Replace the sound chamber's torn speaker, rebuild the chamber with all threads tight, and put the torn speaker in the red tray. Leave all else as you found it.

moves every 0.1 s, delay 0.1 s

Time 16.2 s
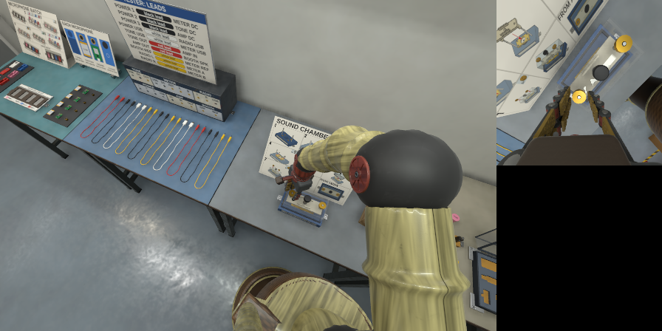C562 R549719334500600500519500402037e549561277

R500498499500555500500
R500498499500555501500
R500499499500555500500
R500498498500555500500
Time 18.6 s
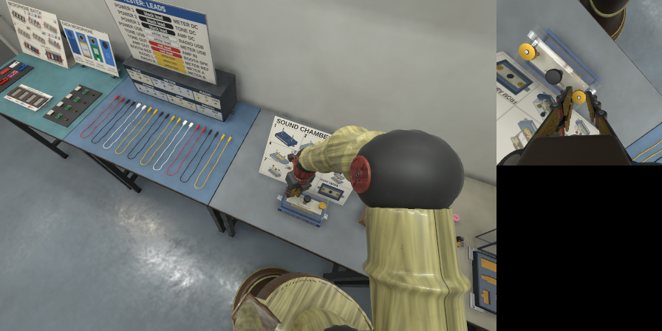C562 R548719334500600500411500454027e549560277

R500498499500445500500
R500498499500445500500
R500498499500445500500
R499498499500445500500
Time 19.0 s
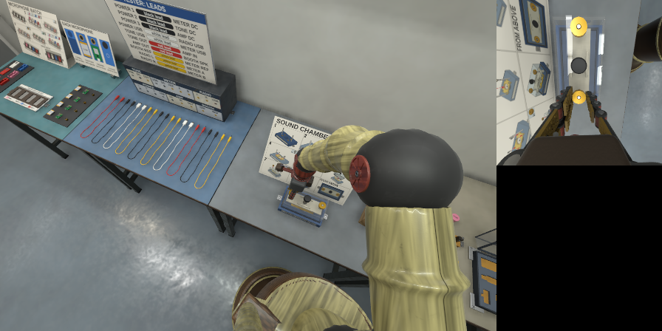C562 R548719334500600500473500404027e548560278

R499498498500446500500
R499498498500446500500
R499498498500445500500
R499498498500445500500
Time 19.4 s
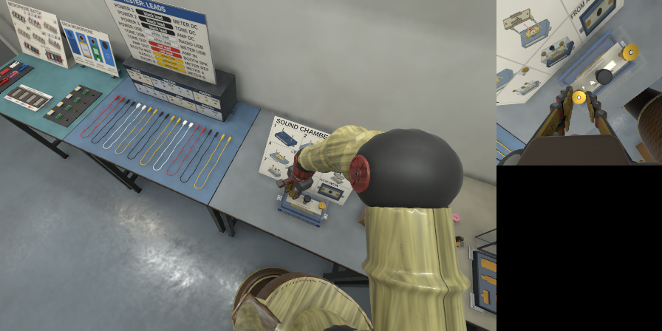C562 R548719334500600500552500415027e548560277

R499498498500445500500
R499498498500445500500
R499498498499445500500
R499498498499445500500
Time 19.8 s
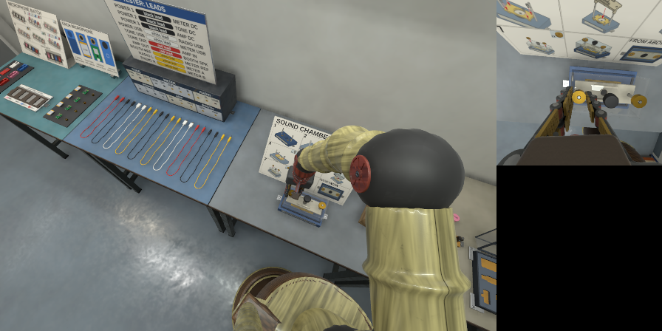C562 R548719334500600501598500481027e548560277

R499498498500445500500
R499498497500446500500
R499498497500446500500
R499498497500445500500
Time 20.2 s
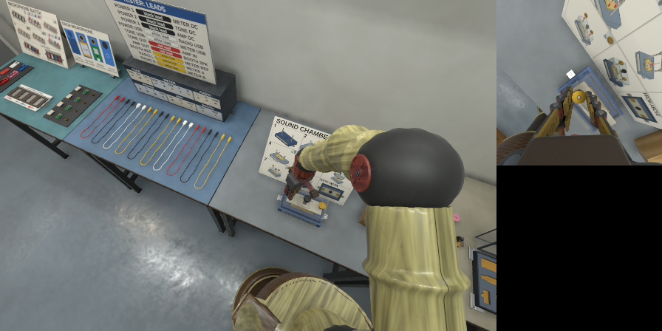C562 R548718334500600500580500559027e548560277

R499498497500445500500
R500498497500445500500
R500498497500445500500
R500498497500445500500
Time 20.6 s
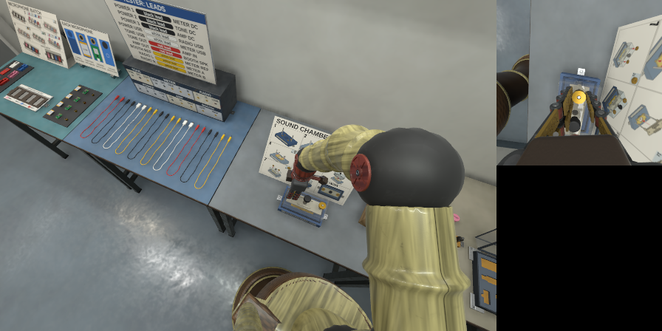C562 R548718334500600500510500599027e549560277

R500498497500445500500
R500498497500446500500
R500498498500446500500
R500498498500445500500
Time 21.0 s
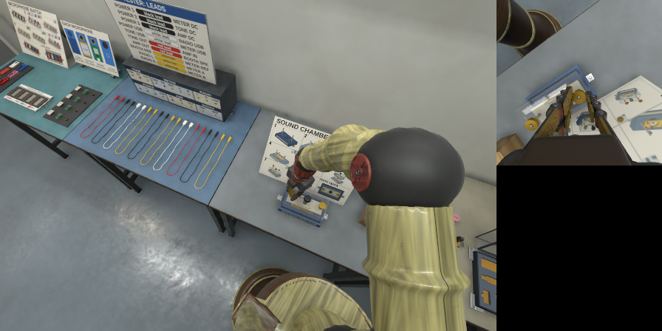C562 R548718334500600500434500575027e549560278

R500498498500457500500
R500498498501479500500
hold
R500498498500500500500
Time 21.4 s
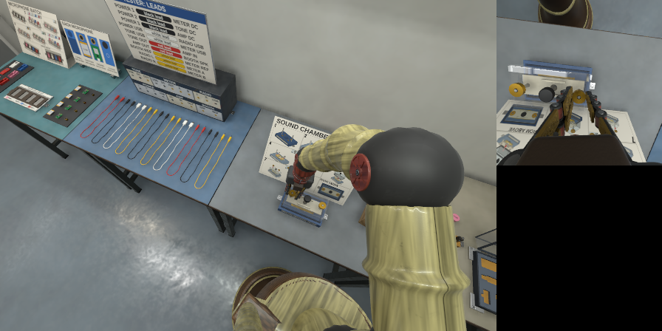C562 R548718334500600500403500525027e549560278

hold
hold
R500498498500500500510
hold
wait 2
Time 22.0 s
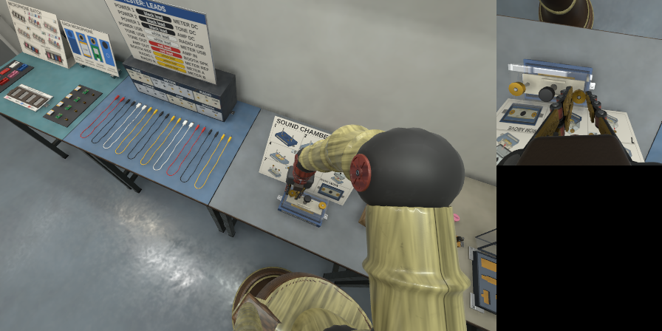C562 R548718334500600500403500524027e549560277

hold
hold
R501499499500513500500
R501499499500535500500
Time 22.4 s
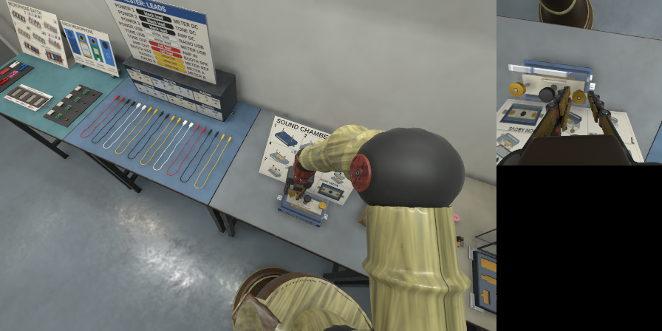C562 R548718334500600500403500524037e549560278

R500498499500549500500
R500498499500554500500
R500498499500555500500
R500498499500555500500
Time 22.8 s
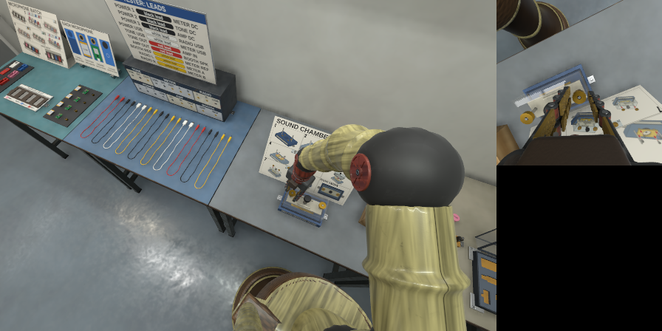C562 R548718334500600500438500578037e549560278

R500498498500554500500
R500499498500554500500
R500499499500555500500
R500498499500555500500
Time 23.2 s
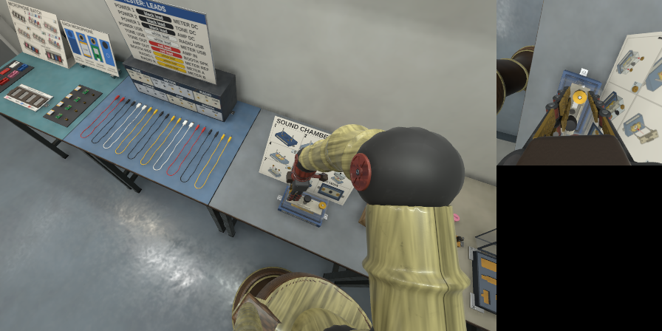C562 R548718334500600500515500599037e549560278

R500498499500555500500
R500498498500554500500
R501498498500554500500
R501498499500555500500
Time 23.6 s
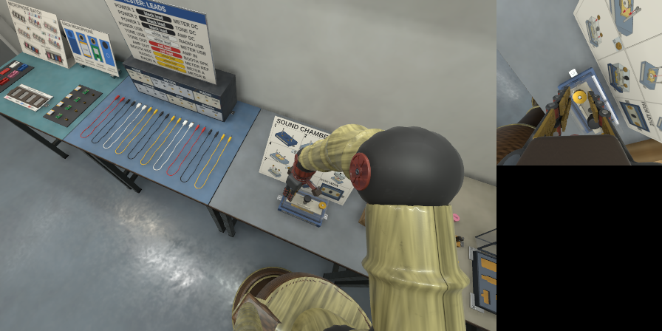C562 R548718334500600500583500555037e549560278

R500498499500555500500
R500499499500555500500
R500499498501554500500
R500498498501554500500
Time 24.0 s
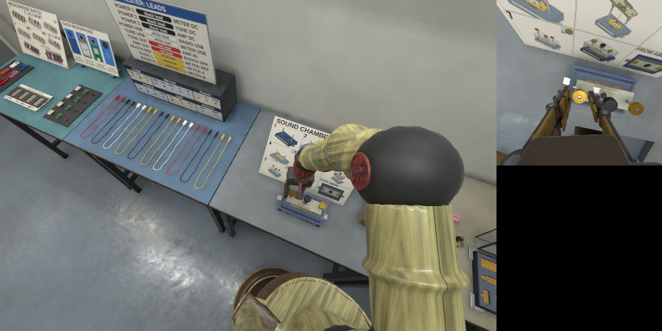C562 R548718334500600500597500476037e549560278

R500498498500555500500
R500498499500555501500
R500498499500554501500
R501498499500555500500
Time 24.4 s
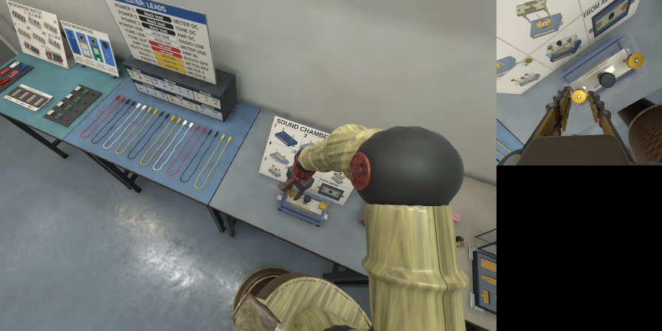C562 R548718334500600500548500412037e549560278

R500498499500555500500
R500499498500554500500
R500499498500554500500
R500498498500555500500
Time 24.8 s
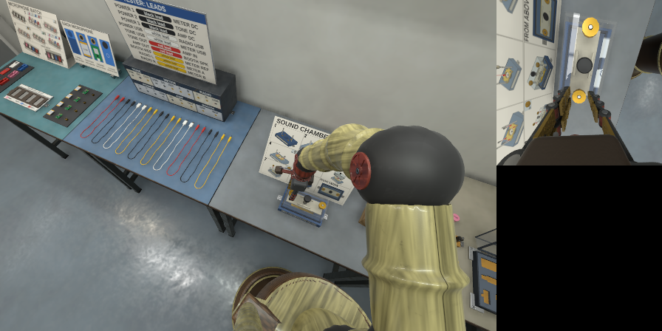C562 R549718334500600500468500405037e549560278

R500498499500555500500
R500498499500555500500
R500499499501542500500
R500498498501520500500
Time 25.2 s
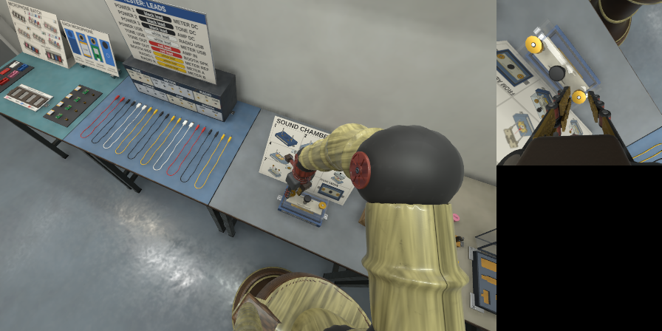C562 R548718334500600499408499460037e549560278

R500498498
R500498499500500500500
hold
R500498499500500500485
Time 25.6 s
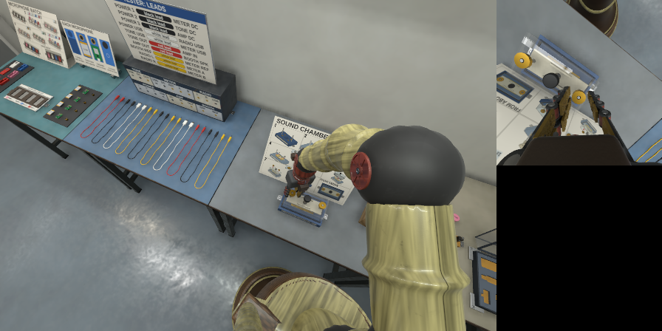C562 R548718334500600500403500477037e549560278

hold
hold
hold
hold
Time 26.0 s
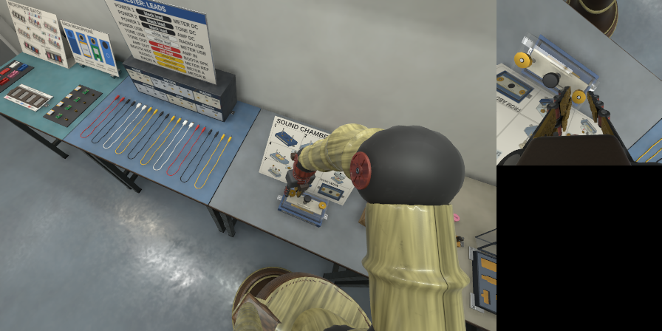C562 R548718334500600500403500477032e549560278

hold
hold
R500499498500500500495
R500499498500487500500
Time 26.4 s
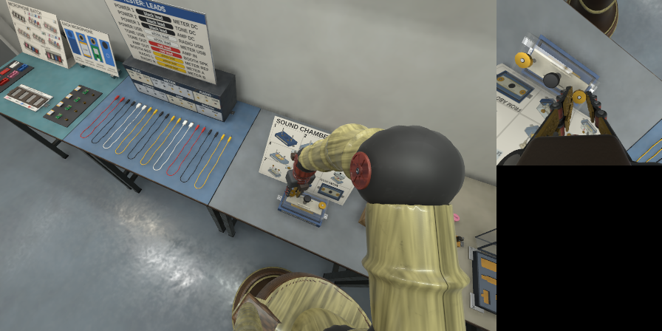C562 R548718334500600500403500477027e548560278

R500499498500465500500
R500499498500450500500
R499499498500446500500
R499499498500446500500
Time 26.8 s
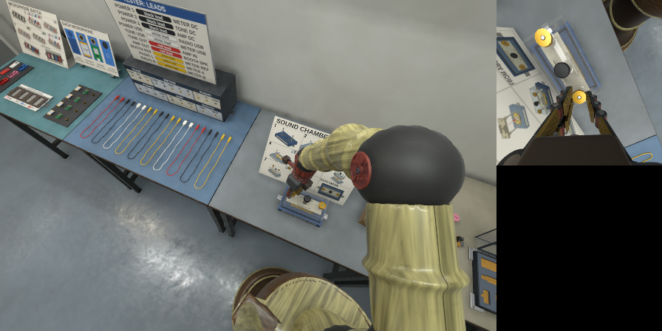C562 R549718334500600500429500430027e549560278

R499499498500445500500
R499499498500445500500
R499499498500445500500
R499499498501445500500
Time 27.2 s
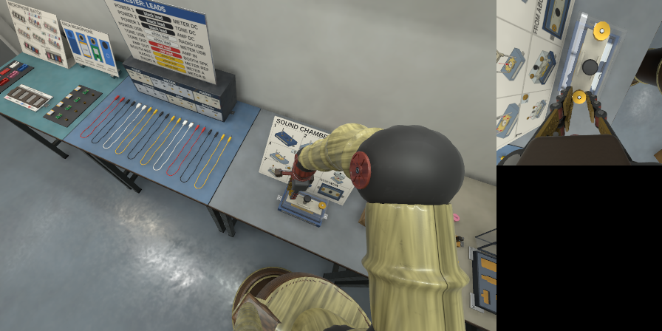C562 R548718334500600500503500400027e548560278

R499499498501445500500
R499499498500445500500
R499499498500445500500
R499499498500445500500
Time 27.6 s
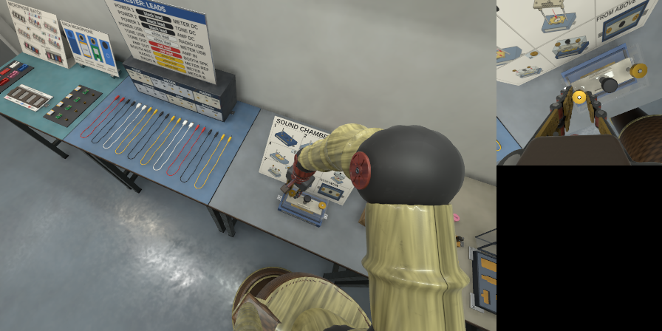C562 R548718334500600500576500435027e548560278

R499499497500445500500
R500499497500445500500
R500498497499445500500
R500499497499445500500
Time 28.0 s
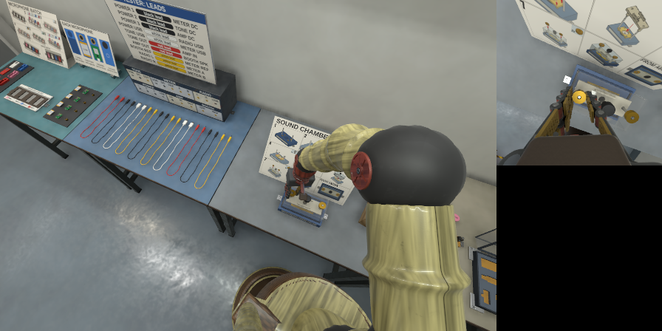C562 R548718334500600501599500512027e549559278

R500499497500446500500
R500499497500446500500
R500499498500445499500
R500499498500445499500
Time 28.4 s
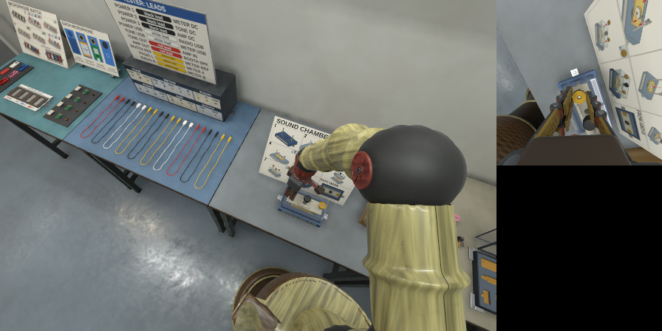C562 R548718334499600500559500581027e549559278

R500499498500445500500
R500498498500445500500
R500498498500445500500
R500498498500445500500
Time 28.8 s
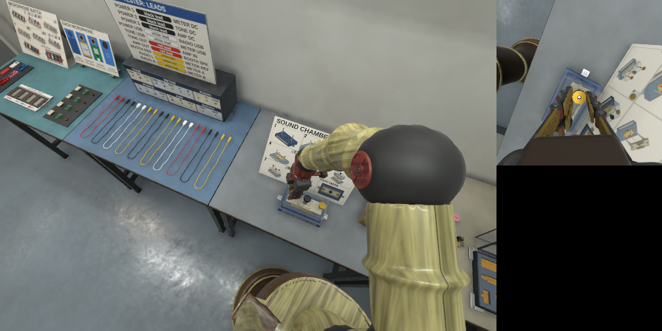C562 R548718334500600500479500598027e549559278

R500498498500445500500
R500498498500445500500
R500499498501446500500
R500499498501458500500
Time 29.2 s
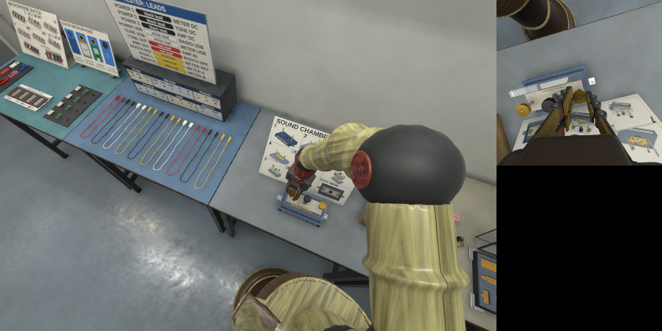C562 R548718334500600499414500551027e549559278

R500499498500480500500
R500499498500495500500
hold
hold
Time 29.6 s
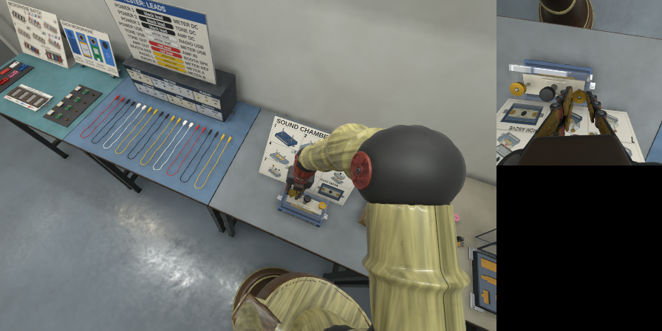C562 R549718334500600500403500525027e549559278

R500499498500500500510
hold
hold
hold
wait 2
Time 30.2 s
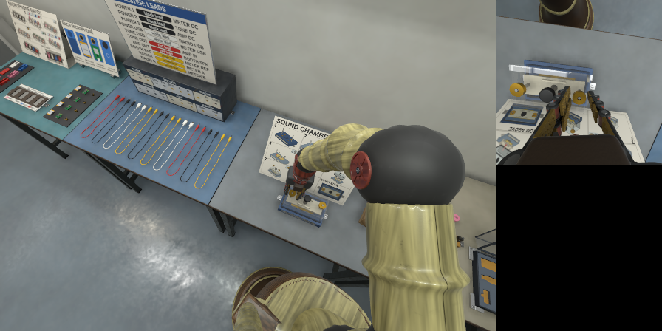C562 R549718334500600500403500525037e549559278

R500498500500513500500
R500498499500535500500
R500498499500549500500
R500498499500554500500
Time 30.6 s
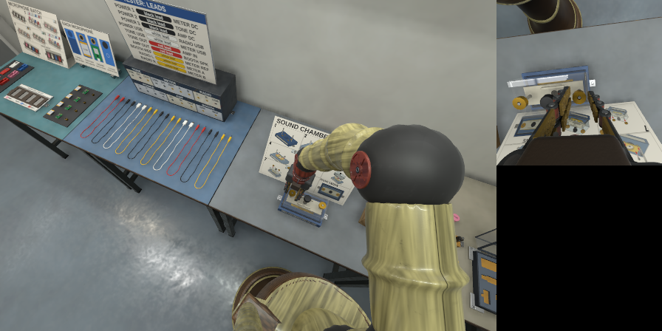C562 R548718334500600499417500556037e549560278

R500498499500555500500
R500498498501555500500
R501498498501555500500
R500498499500554500500
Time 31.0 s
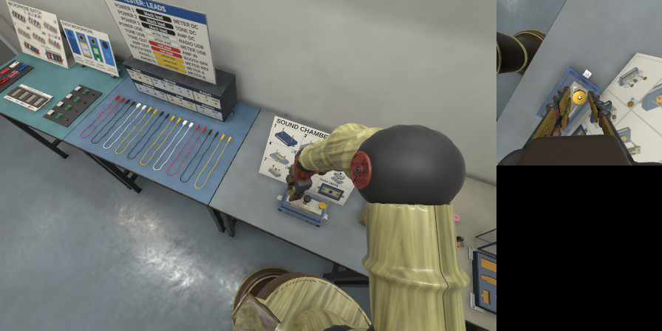C562 R548718334500600500485500599037e549559278

R500498499500554500500
R500499499500555500500
R500499499500555501500
R500498499500555501500
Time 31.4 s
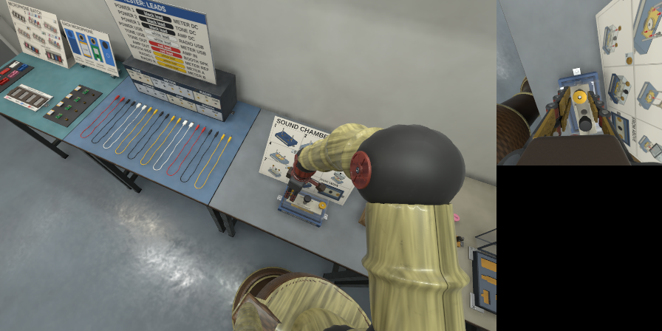C562 R548718334500600500563500578037e549559278

R501498499500554500500
R501498498500554500500
R500498498500555500500
R500498499500555500500
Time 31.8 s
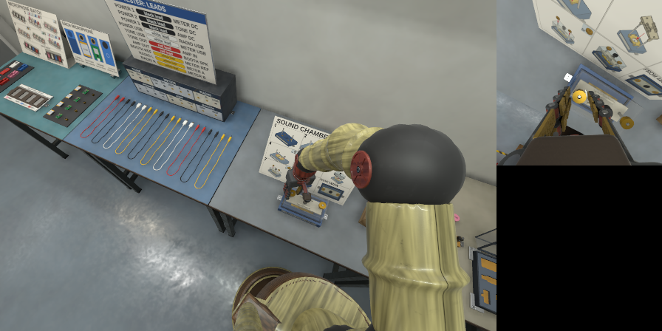C562 R549718334500600500600500507037e549559278

R500498499500555500500
R500498499500555500500
R500498498500554500500
R500498498500554500500
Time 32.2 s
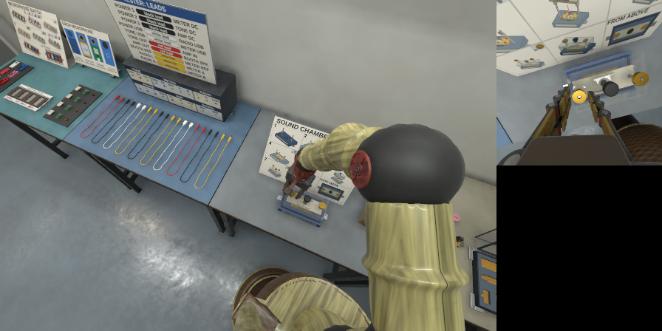C562 R549718334500600500572500431037e549559278

R500498499501555500500
R500498499501555500500
R500499498500554501500
R500499498500554501500
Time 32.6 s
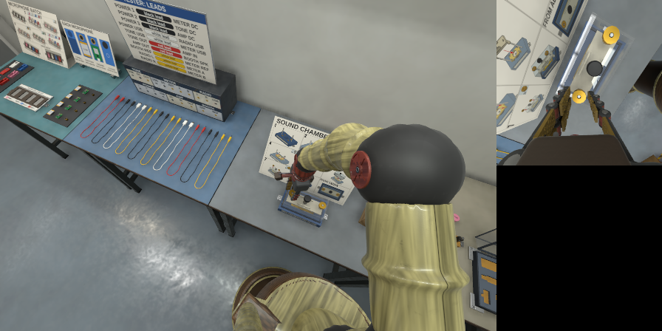C562 R548718334500600500498500400037e549559278

R501498499500555500500
R500498499500555500500
R500498499500555500500
R500498499500555500500
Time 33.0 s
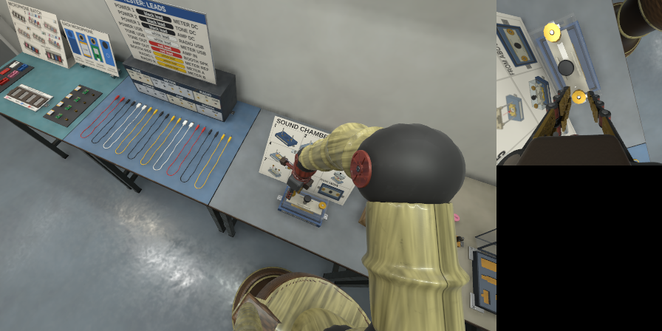C562 R548718334500600500425499434037e549559279

R500498499500542500500
R500498498500520500500
hold
hold
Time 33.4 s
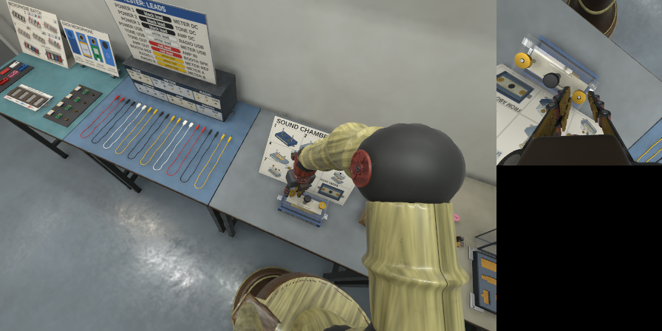C562 R548718334500600499403499478037e549559279

R500499499
R500499499501500500486
hold
hold
hold
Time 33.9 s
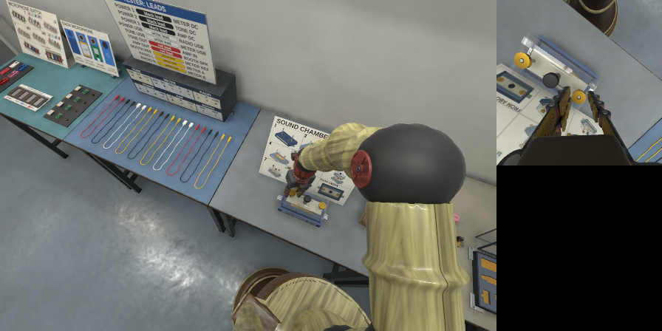C562 R548718334500600500403500477037e549559278

hold
hold
hold
R500498499500500500494
R500498499500487500500
